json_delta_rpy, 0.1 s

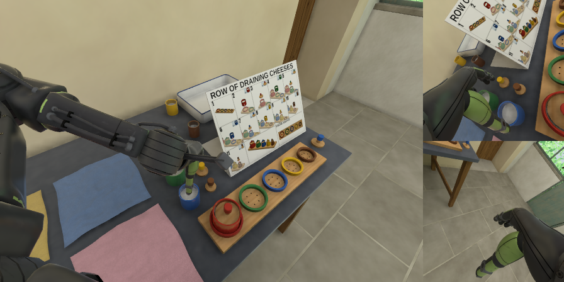R 156 -569 190, 0 0 -100, 100 0 0, 96, tips 15 -12 123, 21 106 124, 4 106 125, -13 107 122, -28 104 102. L 382 168 138, 0 0 -100, -99 -15 0, 95, tips 15 8 124, 24 -102 125, 6 -102 125, -10 -40 66, -22 -39 59. Base. Head 18 45. Camera 97 24 573, 67 22 -71, 31 -95 0

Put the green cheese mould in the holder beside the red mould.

{"left": {"position": {"x": 7.8, "y": 17.2, "z": -4.7}}}
